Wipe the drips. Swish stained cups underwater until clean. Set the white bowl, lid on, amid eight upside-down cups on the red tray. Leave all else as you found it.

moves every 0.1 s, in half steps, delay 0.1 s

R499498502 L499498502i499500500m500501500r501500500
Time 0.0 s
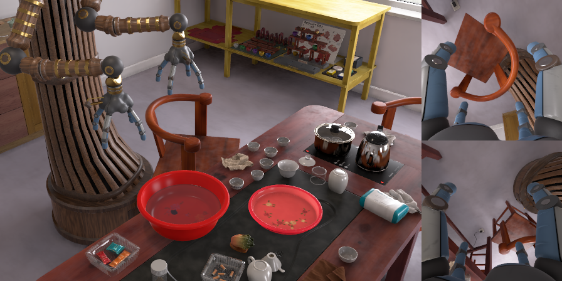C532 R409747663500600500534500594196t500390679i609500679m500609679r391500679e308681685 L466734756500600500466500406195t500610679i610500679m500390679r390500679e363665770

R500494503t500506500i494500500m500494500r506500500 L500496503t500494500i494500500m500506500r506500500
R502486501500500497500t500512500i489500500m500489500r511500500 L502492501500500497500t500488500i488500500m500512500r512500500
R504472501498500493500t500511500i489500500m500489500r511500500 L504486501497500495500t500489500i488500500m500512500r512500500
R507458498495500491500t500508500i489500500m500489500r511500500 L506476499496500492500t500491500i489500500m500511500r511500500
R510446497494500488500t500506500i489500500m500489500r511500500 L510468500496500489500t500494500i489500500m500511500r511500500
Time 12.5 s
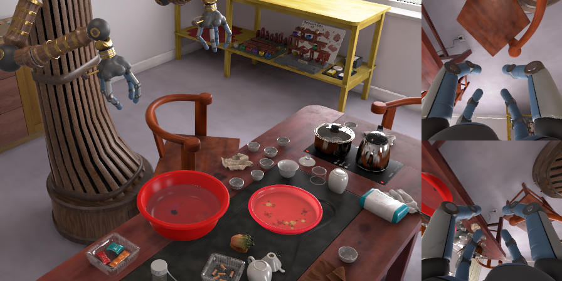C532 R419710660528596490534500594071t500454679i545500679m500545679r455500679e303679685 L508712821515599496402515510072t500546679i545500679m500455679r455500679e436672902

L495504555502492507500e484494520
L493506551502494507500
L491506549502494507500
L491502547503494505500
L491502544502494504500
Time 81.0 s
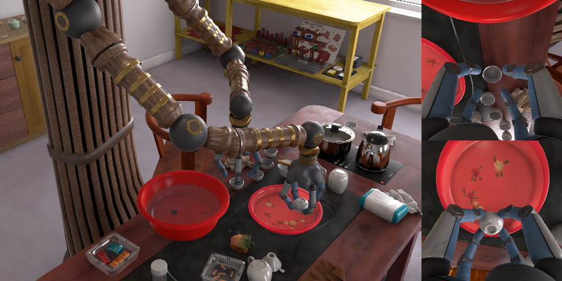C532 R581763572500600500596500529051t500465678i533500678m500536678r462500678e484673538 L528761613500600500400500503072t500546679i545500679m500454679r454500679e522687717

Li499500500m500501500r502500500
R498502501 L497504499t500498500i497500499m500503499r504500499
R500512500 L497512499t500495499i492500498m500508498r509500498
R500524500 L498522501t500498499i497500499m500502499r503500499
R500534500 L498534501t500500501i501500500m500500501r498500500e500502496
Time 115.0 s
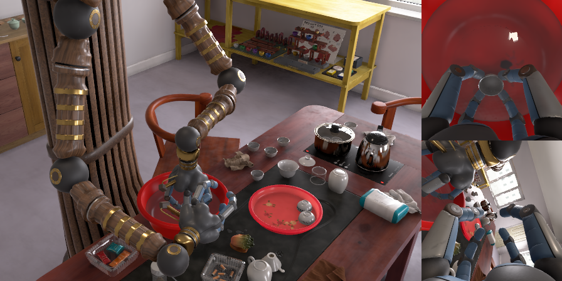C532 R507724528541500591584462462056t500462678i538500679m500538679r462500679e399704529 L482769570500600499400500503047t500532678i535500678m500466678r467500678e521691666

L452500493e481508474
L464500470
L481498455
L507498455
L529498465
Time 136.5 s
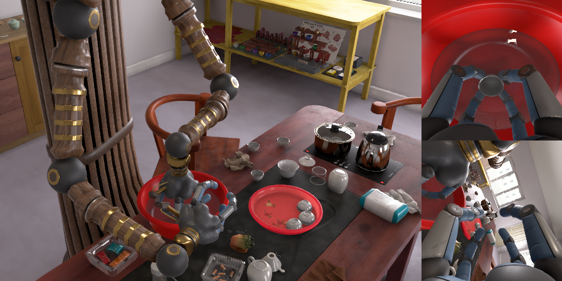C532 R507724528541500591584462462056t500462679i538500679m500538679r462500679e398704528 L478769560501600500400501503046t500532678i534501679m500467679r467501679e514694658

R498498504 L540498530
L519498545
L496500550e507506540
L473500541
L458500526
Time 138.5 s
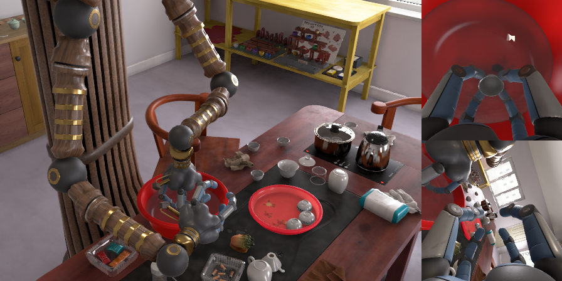C532 R507724528541500591584462462056t500462679i538500679m500538679r462500679e398703527 L477769570500600499400500503046t500532678i534501679m500467679r467501679e514696669

L489500456
L515498457
L535498469
L546498492
L548498512e522490518
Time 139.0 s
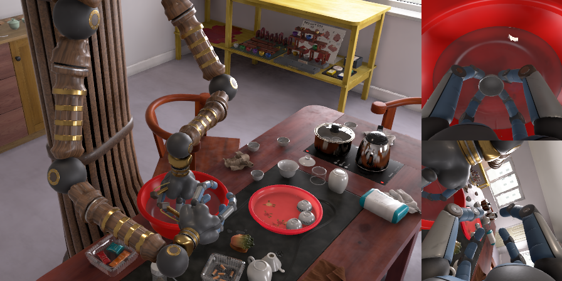C532 R507724528541500591584462462056t500462679i538500679m500538679r462500679e398704527 L479769560500600500400500503046t500532678i534501679m500467679r467501679e513695659

L536498523
R499498503 L522498522
L508500514
hold
hold
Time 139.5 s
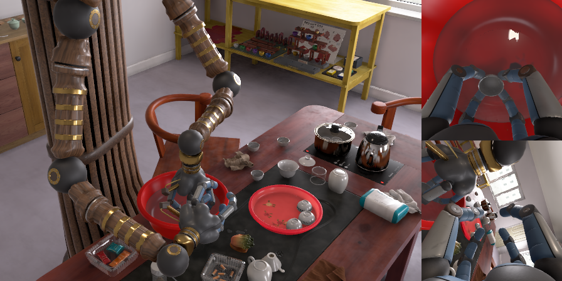C532 R507724528541500591584462462056t500462679i538500679m500538679r462500679e398703527 L486769564500600500400500503046t500532678i534501679m500467679r467501679e516694664

hold
L499498503
hold
R499498505
R499496507
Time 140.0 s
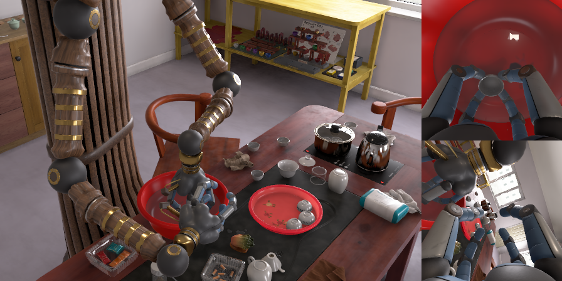C532 R507724528541500591584462462056t500462679i538500679m500538679r462500679e398703527 L486769564500600500400500503046t500532678i534501679m500467679r467501679e516694664

hold
hold
R502498508t500499500i501500500m500501500r499500500 L497496502498502504500
R504498516t500493500i506500500m500507500r494500500 L493494499492502507500
R509498527t500492500i508500500m500508500r493500500 L486490496487502510500
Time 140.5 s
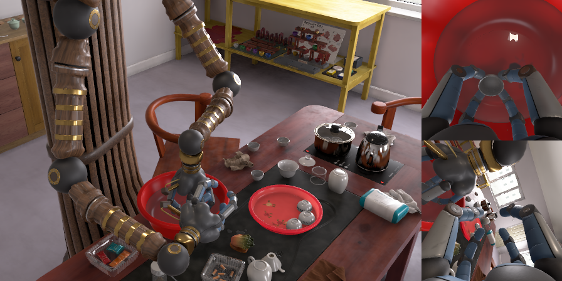C532 R508724529541500591584462462057t500462679i539500679m500538679r461500679e398704528 L486768564499600498400499504046t500532678i534501679m500467679r467501679e516694665

R513498534500500500500 L481488495480504514500
R515498538 L474484492475504517500e494514550
R514498536 L472482491472504520500
R509498527 L476480491471504521500
R504498516 L482478492471504521500
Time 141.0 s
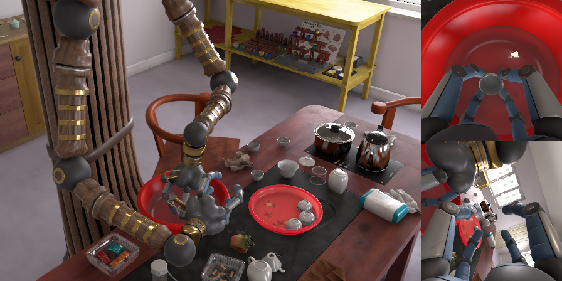C532 R512724538541500591584462462072t500454679i546500679m500546679r455500679e399706534 L479764561484596478402485509046t500532678i534501679m500467679r467501679e514698676

R502498508 L485474495471504521500
Re500494491 L492472498471502521500e491504561
L496470500471500521500
L499468503471500521500
L502466503468500521500
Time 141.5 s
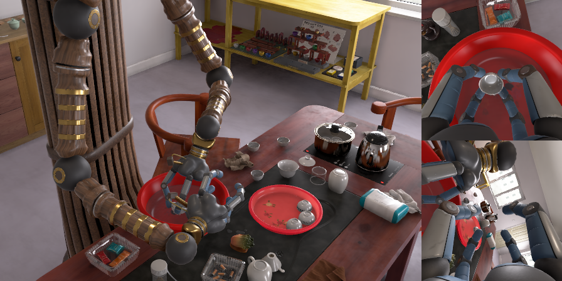C532 R512724539541500591584462462072t500454679i546500679m500546679r455500679e399706534 L476757558465581453406470517046t500532678i534501679m500467679r467501679e510700693

L505466504467498519500
L507464505469496518500
L511460507469496518500
L514458508468496516500
L514458508468496516500
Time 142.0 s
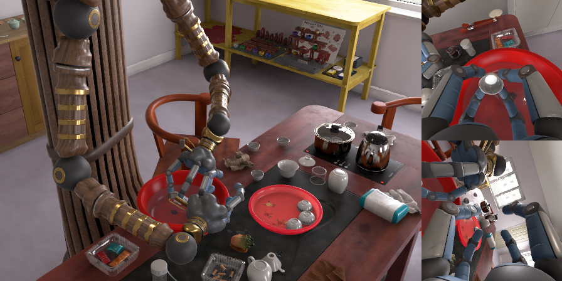C532 R512724539541500591584462462072t500454679i546500679m500546679r455500679e399706534 L478746558455557431411461525046t500532678i534501679m500467679r467501679e507700709

L515458510467494514500
L517460513467494514500
L518460515466494513500
L518462515466492513500
L520462514466492510500
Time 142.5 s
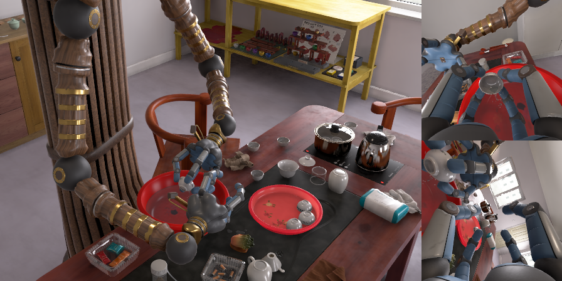C532 R512724539541500591584462462072t500454679i546500679m500546679r455500679e399706534 L483734560455527415415459532046t500532678i534501679m500467679r467501679e501699721

L521462513468494509500
L524468509472496507500
L526474506478496506500
L530484499486498503500
L532492496492500502500
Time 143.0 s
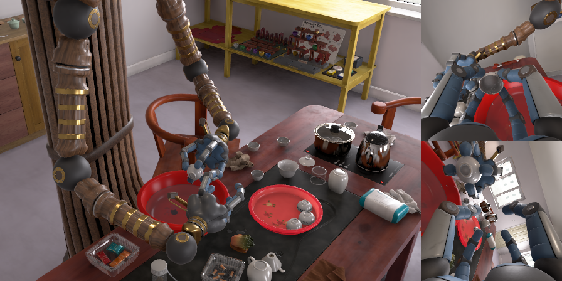C532 R512724539541500591584462462072t500454679i546500679m500546679r455500679e399706534 L490724562459502409416461537046t500532678i534501679m500467679r467501679e485704724

L540496493
L549498488
L563500485
L574500481
L576498480
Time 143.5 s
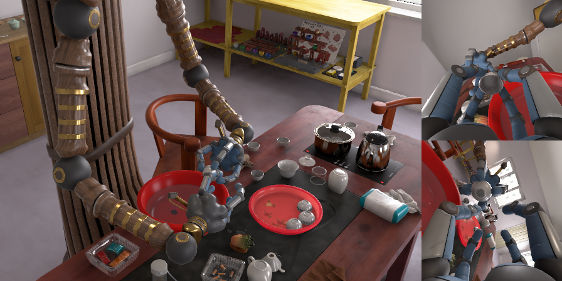C532 R512724539541500591584462462072t500454679i546500679m500546679r455500679e399706534 L505724559458500409416462538046t500532678i534501679m500467679r467501679e485707715

L570498481
L553498488
L531498494
L513498499
hold
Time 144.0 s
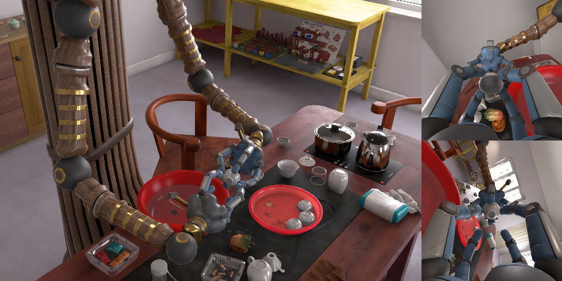C532 R512724539541500591584462462072t500454679i546500679m500546679r455500679e399706534 L519724555458500409416462539046t500532678i534501679m500467679r467501679e490708704

L499498503
hold
hold
hold
R498500501
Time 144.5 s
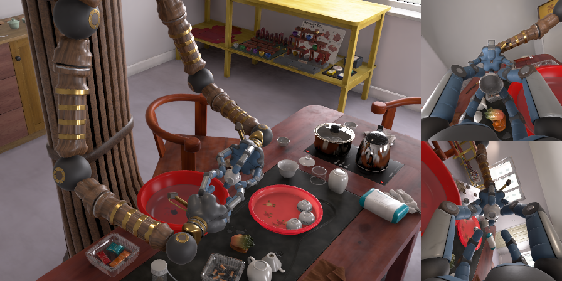C532 R512724539541500591584462462072t500454679i546500679m500546679r455500679e399706534 L519724555459500409416462538046t500532678i534501679m500467679r467501679e490708704

hold
hold
hold
R502498512i498500499m500498499r503500499
R508496523t500504499i493500498m500493498r507500498
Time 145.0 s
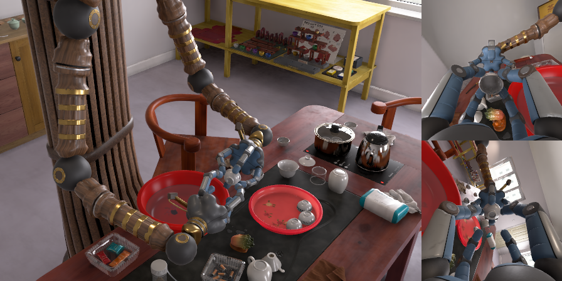C532 R512724539541500591584462462072t500454679i546500679m500546679r455500679e399706534 L519724555459500409416462538046t500532678i534501679m500467679r467501679e490708704

R515496538t500502500i497500500m500498500r502500500
R520496546i498500500m500498500r502500500
R520498546t500504499i494500498m500495498r506500498
R516498539t500501500i499500500m500499500r501500500e504506516
R510498529i502500501m500502501r497500501
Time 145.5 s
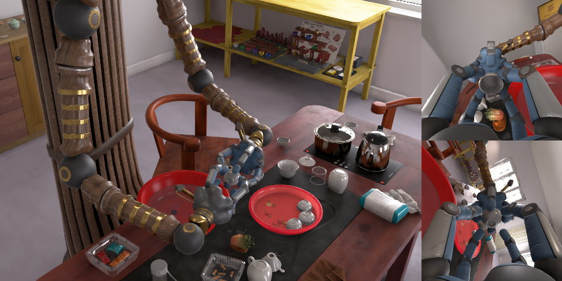C532 R517724549541500591584462462062t500458678i539500677m500540677r462500678e401709540 L519724555459500409416462538046t500532678i534501679m500467679r467501679e490708704

R504498519
R501498511m500502501
Rr499500500
hold
hold
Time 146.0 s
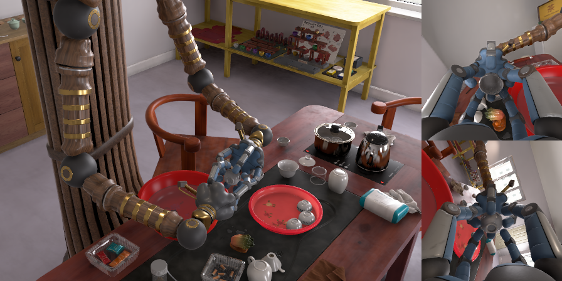C532 R518724552541500591584462462066t500458678i543500679m500543679r457500679e401710543 L519724555459500409416462538046t500532678i534501679m500467679r467501679e490708704

R499498503501500502500t500503501i495500500m500496500r505500500
Rt500504501m500495500
Rt500504500i495500500m500495500r505500500
R497498502499500498500t500506500i495500500m500495500r505500500
Rt500506500i495500500m500495500r505500500
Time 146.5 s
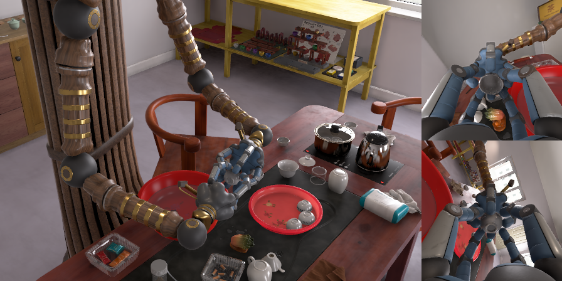C532 R518723552541500591585462462057t500462679i538500679m500538679r462500679e401710542 L519724555459500409416462538046t500532678i534501679m500467679r467501679e490708704

Rt500505500i495500500m500495500r505500500
Ri495500500m500495500r502500500
Rt500500499i494500500m500499500r500500499
Rt500503499i497500499m500497499r504500499
Rt500507498i494500497m500492497r509500497
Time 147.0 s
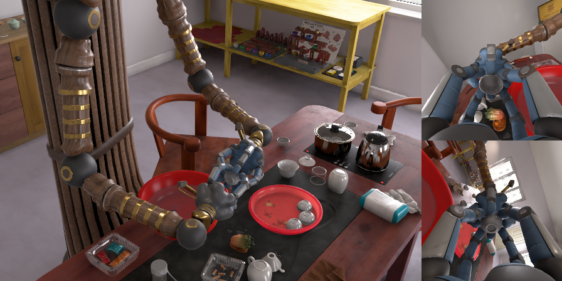C532 R518723552541500591584462462050t500465679i532500680m500535680r465500679e401710543 L519724555459500409416462538046t500532678i534501679m500467679r467501679e490708704

Rt500507497i493500496m500491496r511500496
hold
Lt500497499i494499498m500506498r505500498
Rt500506498r509500497 L499498503499500498500t500499500i499500500m500501500r501500500
Lt500501500i501500500m500499500r499500500
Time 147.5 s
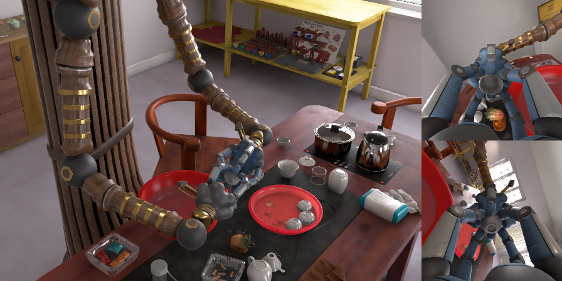C532 R518723552541500591584462462047t500467679i532500679m500534679r466500679e401710543 L519724555459500409416462538046t500532679i534501679m500467679r467501679e490708704

L499500503499500498500t500501500i501500500m500499500r499500500
R498498501 Lt500502500i502500500m500498500r498500500
R496498498 L500498509501500502500t500503500i502500500m500497500r497500500
R494498494 L504498516t500507500i507500500m500493500r493500500
R493500488 L511498528t500510500i510499500m500490500r490499500
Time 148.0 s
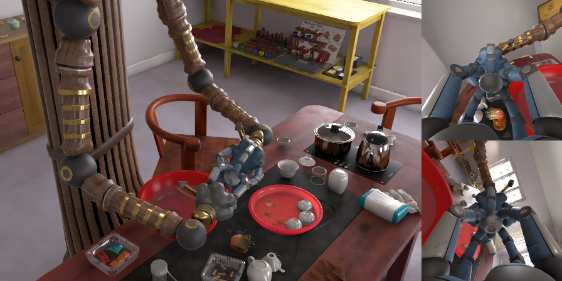C532 R518723551541500591584462462047t500467679i532500679m500534679r466500679e401710542 L520724556459500409416462538053t500536679i537501680m500464680r464501679e490708705

R490500483498500501500 L518498543502502496500
R493504483495502503500 L525498560505504493500t500505500i504499500
R499506489490504503500 L530498573507508489500i501500499m500498499e538474550
R506510499485504506500 L537496585511510482500i500500499
R515514505480506509500 L541494592515512478500
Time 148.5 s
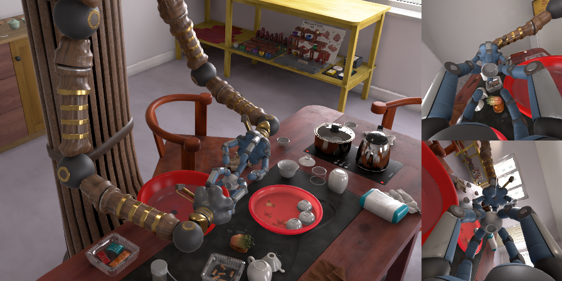C532 R517725547543506590584462462047t500467679i532500679m500534679r466500679e400709540 L526724570456508411415466539071t500545679i546500679m500455679r455500679e493705714

R520518514476508511500e491500500 L542496594517512477500
R523520519474510510500 L540496595514512476500
R524520521473510513500i493501497r509499496 L540496595514512476500e540450562
R524518521473510513500 L540496595516510475500e538446563
R525520520475512512500 L540496595516508475500e530448561
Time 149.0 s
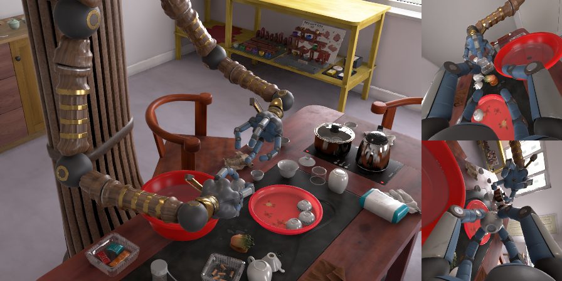C532 R524732551547531583586463465047t500467679i532500679m500534679r466500679e398709541 L538724596452531418412480544072t500546679i546500679m500454679r455500679e504693732

R524520518476512514500 L540496595517506477500
R523520519476512514500 L539496593518506476500
R523520519476512514500 L539496593518504476500
R525520520477512516500 L537496594518502476500e506448559
R525520520477512516500 L537496594518500476500e503446558
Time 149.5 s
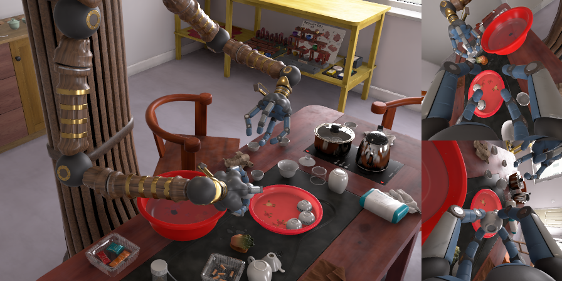C532 R531738556550555568587466463047t500467679i532500679m500534679r466500679e398710543 L550724623459554427411493545072t500546679i546500679m500454679r455500679e508680749

R525520520478510517500 L539496593519498477500e497448555
R525520520478512517500 L538496591520494479500e492450551
R525520520478512517500 L536496592524492482500
R525520520479512519500 L536496592524490482500
R524522518480512518500 L538496591523490484500
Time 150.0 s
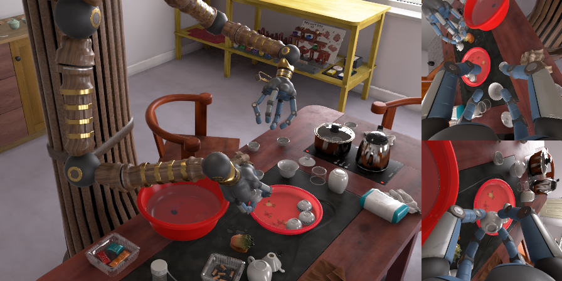C532 R539745561545575549588473461047t500467679i532500679m500534679r466500679e404710542 L561724649475574438409503540072t500546679i546500679m500454679r455500679e506665765

R523524519480512518500e547492478 L537498589524488486500e492452539
R524522518481510520500e554480453 L536496588524486489500e495450535
R524520518481510520500e564470438 L536496588525486491500e496454530
R526520517481510520500e573466442 L536496588526486492500e499456526
R526520517481510520500e581468461 L537498589527484494500e501456522
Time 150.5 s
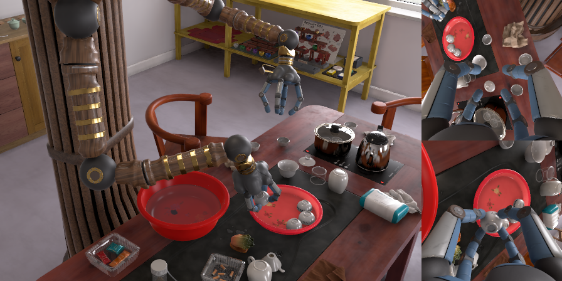C532 R546752566532590530588483456047t500467679i532500679m500534679r466500679e419705533 L573725674491588454405505530072t500546679i546500679m500454679r455500679e502653775

R524520518481510520500 L537498589525484495500e505458518
R524522518482508522500 L537498589526484497500e511456515
R524522518482508522500 L538496591526484497500e516454512
R526520517482508522500 L539496588527484499500
R523518517484508521500 L539498588528484500500
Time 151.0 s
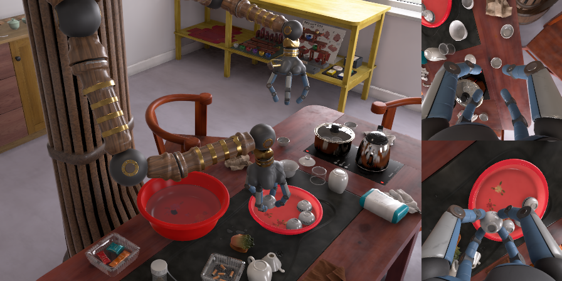C532 R553759570514598512587494451047t500467679i532500679m500534679r466500679e442697527 L584725700499597475401503516072t500546679i546500679m500454679r455500679e503641781

R521516516487506517500 L537496585528484500500
R516514512489504513500 L533496578525486500500
R508508507492502509500 L526496566521490500500e525472495
R504502502496502505500 L517498546516494500500e522476494
R501500502 L509498525509496500500
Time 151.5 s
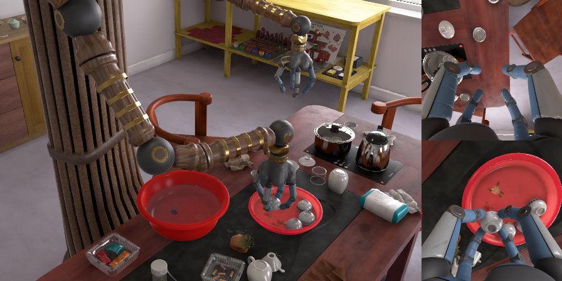C532 R558763573500600501585500447047t500467679i532500679m500534679r466500679e461689531 L594725722500600497400500504072t500546679i546500679m500454679r455500679e508632781

L501498511504498500500
Rm499492497r509498497
L497496499
hold
hold
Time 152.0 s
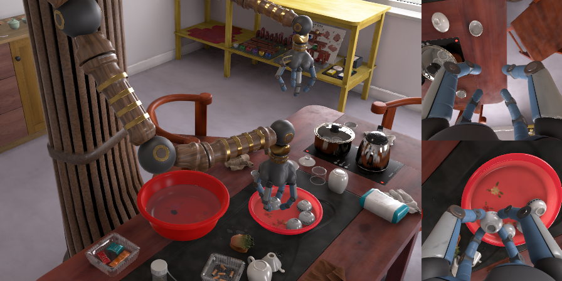C532 R558763573500600501585500447047t500467679i532500679m499534679r466500679e462689532 L595725725500600500400500503072t500546679i546500679m500454679r455500679e509631781

hold
R496498498 L495498496
R495498496 L494498494
hold
hold
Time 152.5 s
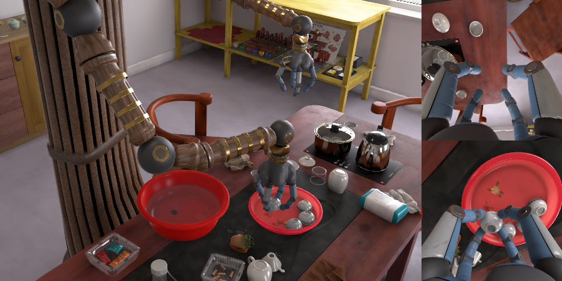C532 R558763573500600501585500447047t500467679i532500679m499534679r466499679e462689532 L595725724500600500400500503072t500546679i546500679m500454679r455500679e509631781

hold
R497506499
R496518498
R496530498
R497538499499498498500
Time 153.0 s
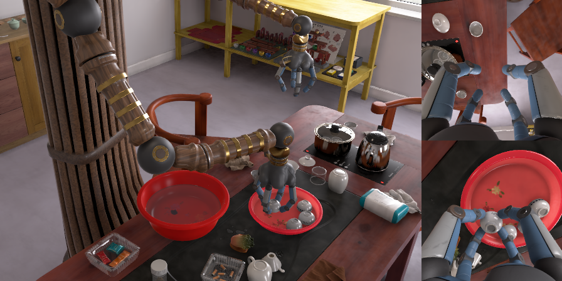C532 R558766573500600501585501447047t500467679i532500679m499534679r466499679e461689532 L595725724500600500400500503072t500546679i546500679m500454679r455500679e509631781

R497536499i494500498m501492497r509500496
R497530499
R497520499
R497510499
hold
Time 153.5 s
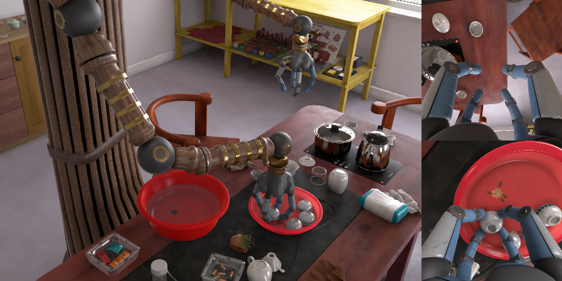C532 R558775573500600500585500447047t500467679i532500679m500534679r466500679e461691535 L595725724500600500400500503072t500546679i546500679m500454679r455500679e509631781

hold
R497500499500502500500i493500497r508500497
R497498499498504501500t500503499i496500498m500495498r505500498
R497498499496502500500t500499499i501501499m499500499r500500499
R498496501492498498500t500496500i505501500m499504500r496500500e512494498
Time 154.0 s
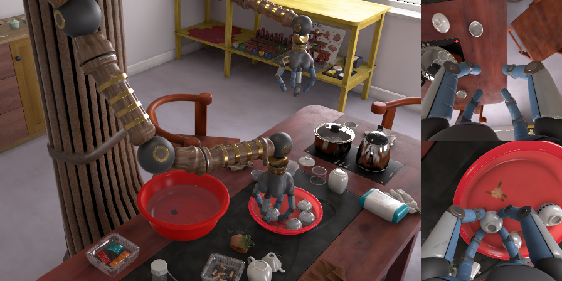C532 R558775573500600499584500446048t500467679i533499679m501534679r466500679e461691535 L595725724500600500400500503072t500546679i546500679m500454679r455500679e509631781

R498492504484498496500t500496500i505501500
R496488505475498493500t500496500i504500500m500503500r497499500
R496486505470498492500t500498500i502500500
R497488502466500492500
R497488502466500492500t500501500
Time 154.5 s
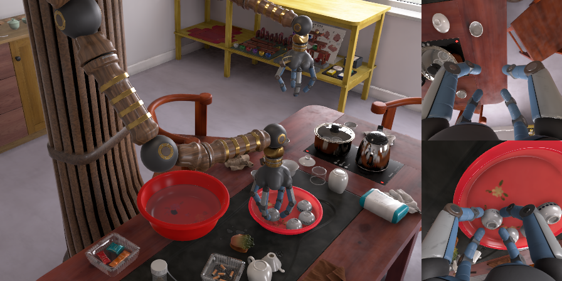C532 R558772573505598479585484449057t500462679i538500679m500538679r462500679e463690536 L594725724500600500400500503072t500546679i546500679m500454679r455500679e509631781

R499490498468500493500
R501492490474500494500
R501494481481500495500
R503494473489500497500e511488496
R505496468e510488490
